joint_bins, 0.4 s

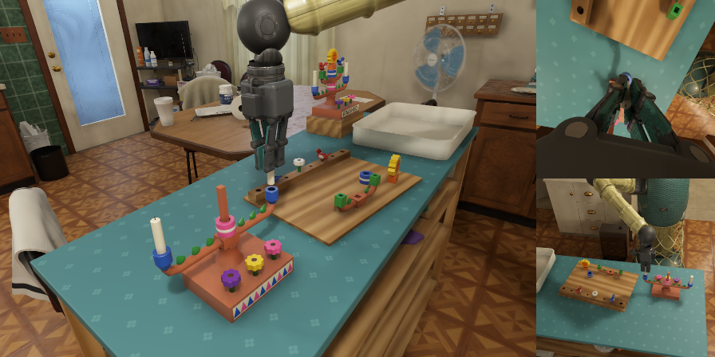R joints 128 24 50 84 -52 -74 -39, 837 -108 194, 0 0 -100, -99 14 0, 8. Torso joints 555. Camera 503 370 436, 52 -73 -44, -83 -56 -5

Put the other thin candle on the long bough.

128 128 128 128 128 129 128 12 128
